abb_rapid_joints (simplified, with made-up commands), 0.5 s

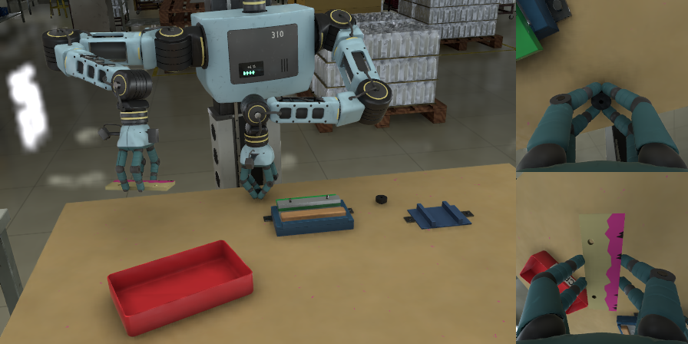R joints 76 109 -83 141 75 -74 -113, 333 -390 910, 23 -9 -97, -81 53 -24, 44, tips 18 -30 131, 19 30 131, -19 30 131, -19 -30 131. L joints 58 2 -90 104 59 -96 157, 276 -87 801, 0 0 -100, -54 -84 0, 0, tips 19 7 131, 19 -8 131, -19 -10 131, -19 8 131. Torso joints 662. Base. Camera 1438 -458 1412, -87 28 -42, 32 94 -5
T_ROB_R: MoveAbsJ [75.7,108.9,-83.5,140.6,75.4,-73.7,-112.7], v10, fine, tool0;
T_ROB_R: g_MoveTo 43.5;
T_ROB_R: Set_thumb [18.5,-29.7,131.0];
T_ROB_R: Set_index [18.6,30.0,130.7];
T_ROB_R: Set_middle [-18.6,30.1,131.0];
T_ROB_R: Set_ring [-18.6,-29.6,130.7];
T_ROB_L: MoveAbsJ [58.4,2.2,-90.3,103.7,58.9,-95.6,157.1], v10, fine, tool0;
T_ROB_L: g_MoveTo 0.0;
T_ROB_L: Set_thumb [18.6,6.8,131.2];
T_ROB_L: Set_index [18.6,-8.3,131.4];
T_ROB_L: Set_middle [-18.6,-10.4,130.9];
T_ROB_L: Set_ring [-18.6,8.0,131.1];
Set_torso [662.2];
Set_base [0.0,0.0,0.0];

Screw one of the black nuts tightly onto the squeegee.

T_ROB_R: MoveAbsJ [75.7,108.8,-83.5,140.6,75.4,-73.7,-112.6], v10, fine, tool0;
T_ROB_R: g_MoveTo 28.9;
T_ROB_R: Set_thumb [18.5,-16.4,128.5];
T_ROB_R: Set_index [18.6,6.3,123.7];
T_ROB_R: Set_middle [-18.6,6.3,124.3];
T_ROB_R: Set_ring [-18.6,-7.1,124.3];
T_ROB_L: MoveAbsJ [63.6,5.1,-78.7,100.6,65.2,-102.2,163.8], v200, fine, tool0;
T_ROB_L: Set_thumb [18.6,-1.1,126.9];
T_ROB_L: Set_index [18.6,5.6,124.7];
T_ROB_L: Set_middle [-18.6,0.8,125.4];
T_ROB_L: Set_ring [-18.6,-5.0,125.1];
